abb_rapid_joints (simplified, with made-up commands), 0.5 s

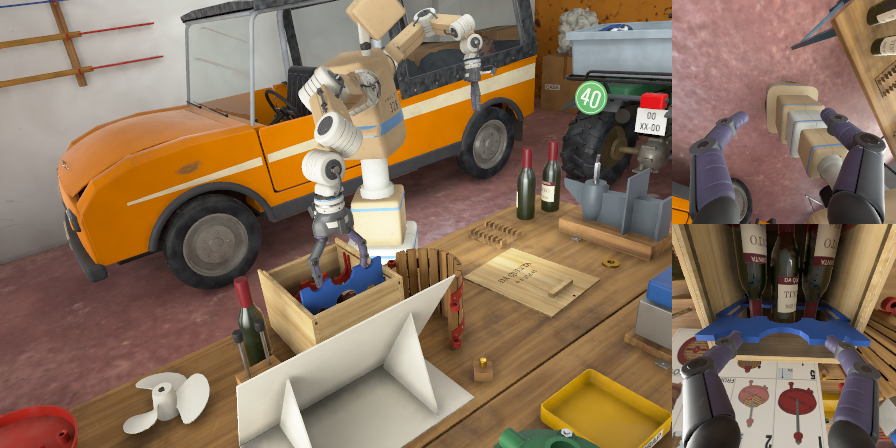R joints 23 108 -72 50 -57 42 5, 51 -793 209, 3 -3 -100, 71 70 0, 95, tips 0 -56 146, 0 56 147. L joints 131 50 -123 113 -66 25 -110, 374 295 291, 6 -20 -98, 11 -97 21, 86, tips 0 52 146, 0 -51 147. Torso joints 552. Base. Camera 305 -1642 730, -26 87 -42, 97 22 -14
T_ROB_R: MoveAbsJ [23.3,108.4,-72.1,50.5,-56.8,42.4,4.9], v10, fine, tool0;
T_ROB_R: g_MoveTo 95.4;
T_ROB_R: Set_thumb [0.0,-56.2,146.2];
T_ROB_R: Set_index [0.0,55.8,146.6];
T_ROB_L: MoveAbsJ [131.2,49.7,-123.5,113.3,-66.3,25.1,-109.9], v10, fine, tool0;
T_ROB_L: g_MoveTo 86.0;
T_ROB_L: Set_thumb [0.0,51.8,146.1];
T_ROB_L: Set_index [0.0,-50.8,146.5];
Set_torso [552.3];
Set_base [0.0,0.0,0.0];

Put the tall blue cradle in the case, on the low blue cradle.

T_ROB_R: MoveAbsJ [36.9,100.7,-89.2,48.1,-47.6,38.9,9.8], v150, fine, tool0;
T_ROB_R: g_MoveTo 80.4;
T_ROB_R: Set_thumb [0.0,-37.9,146.2];
T_ROB_R: Set_index [0.0,26.9,145.6];
T_ROB_L: g_MoveTo 86.1;
T_ROB_L: Set_thumb [0.0,51.4,145.9];
T_ROB_L: Set_index [0.0,-51.6,146.4];
Set_base [-0.3,0.0,0.0];
